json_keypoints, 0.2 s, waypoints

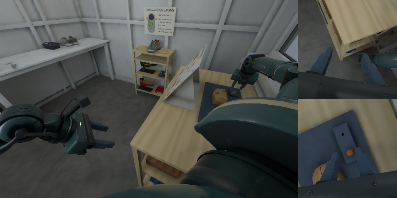R 221 -870 834, 11 -39 -92, -97 -26 -1, 34. L 357 -83 889, -6 -64 -77, -99 14 -3, 60. Base. Head -39 39. Camera 96 -54 1230, 60 -49 -63, -63 -78 0
{"right": {"points": [208.1, -823.4, 944.1, 247.3, -862.7, 834.4, 195.7, -876.7, 834.0]}, "left": {"points": [364.3, -7.1, 981.3, 317.1, -77.9, 887.8, 396.2, -89.0, 890.4]}, "base": [0.0, 0.0, 0.000], "head": [-0.679, 0.682]}

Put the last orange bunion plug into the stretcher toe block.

{"right": {"points": [205.6, -827.1, 932.1, 244.2, -866.6, 822.3, 192.6, -880.6, 822.2]}, "left": {"points": [364.3, -7.0, 981.2, 317.1, -77.9, 887.7, 396.2, -89.0, 890.3]}, "base": [-0.1, 0.0, 0.001]}
